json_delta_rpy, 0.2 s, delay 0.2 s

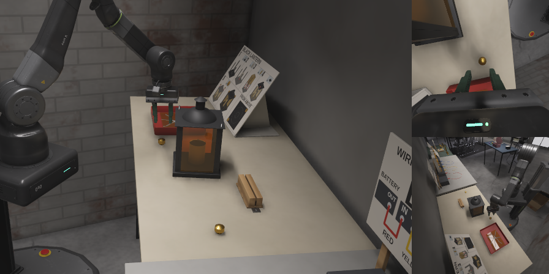R 339 390 101, 3 8 -100, -93 -35 -6, 42. Base. Camera 1028 -965 738, -33 85 -42, 92 39 8

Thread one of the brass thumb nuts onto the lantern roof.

{"arm": {"position": {"x": -0.5, "y": -0.6, "z": -8.6}}}
